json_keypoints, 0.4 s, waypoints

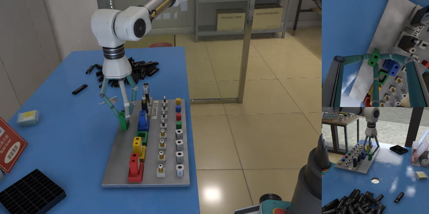R 621 -78 66, 0 1 -100, -100 -5 0, 23, tips 0 -19 200, 15 10 199, -14 10 199. Base. Camera 338 584 538, 20 -82 -54, -98 -20 -6
{"arm": {"points": [621.8, -78.8, 185.8, 643.0, -77.2, 65.7, 599.9, -79.1, 65.8], "thumb": [0.0, -18.7, 199.8], "index": [14.8, 10.3, 198.7], "middle": [-14.2, 9.8, 199.4]}, "base": [0.0, 0.0, 0.000]}

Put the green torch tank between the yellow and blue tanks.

{"arm": {"points": [588.9, -52.2, 208.0, 602.5, -50.2, 87.9, 574.4, -52.8, 88.0], "thumb": [0.0, -12.5, 198.0], "index": [12.8, 5.3, 197.7], "middle": [-10.9, 5.2, 197.7]}, "base": [0.1, 0.0, 0.000]}
